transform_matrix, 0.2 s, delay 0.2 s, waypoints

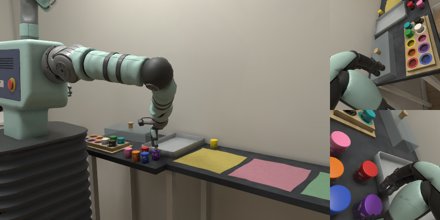R 364 -287 58, 0 1 -100, 64 77 0, 45, tips 13 10 105, 18 68 105, 3 68 106. L 301 311 234, 0 0 -100, -58 82 0, 81, tips 13 10 103, 18 -89 104, 3 -90 105. Base. Camera -512 -1113 429, 74 65 -18, 66 -75 -2
right matrix: -0.767 0.642 -0.004 0.364 0.642 0.767 0.009 -0.287 0.009 0.004 -1.000 0.058; gripper: 0.045; thumb: 0.013 0.010 0.105; index: 0.018 0.068 0.105; middle: 0.003 0.068 0.106
left matrix: -0.816 -0.578 0.004 0.301 -0.578 0.816 0.001 0.311 -0.004 -0.002 -1.000 0.234; gripper: 0.081; thumb: 0.013 0.010 0.103; index: 0.018 -0.089 0.104; middle: 0.003 -0.090 0.105
base: 0.000 0.000 0.000

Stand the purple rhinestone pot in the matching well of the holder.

right matrix: -0.767 0.642 -0.003 0.364 0.642 0.767 0.005 -0.287 0.006 0.002 -1.000 0.034; middle: 0.003 0.069 0.106
base: 0.001 0.000 0.000
